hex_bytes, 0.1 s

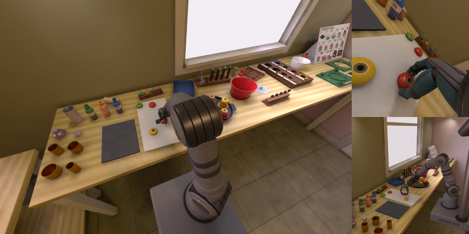R -72 590 490, 0 100 0, -47 0 88, 40, tips 13 14 104, 20 66 105, 5 66 105. Base. Camera 614, 0 76 65, 100 0 0

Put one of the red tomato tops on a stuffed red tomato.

7D27F077D8017FF81DB19800800800800800800800800800800800800
